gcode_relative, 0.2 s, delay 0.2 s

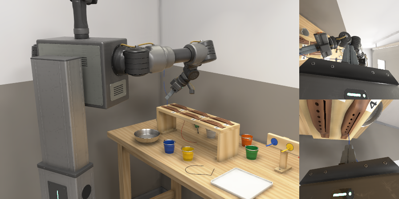R 608 -136 232, -11 64 -76, -99 -13 3, 0. L 631 -107 437, 18 -98 -8, -25 -12 96, 0. Base. Camera -1047 -924 726, 85 46 -27, 48 -88 -2

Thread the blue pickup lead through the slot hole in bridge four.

T1 G91 G1 X0.5 Y0.9 Z-1.2 A0.0 B0.0 C0.0 S1.7
T2 G91 G1 X0.1 Y0.0 Z-0.6 A0.0 B0.0 C0.0 S0.0
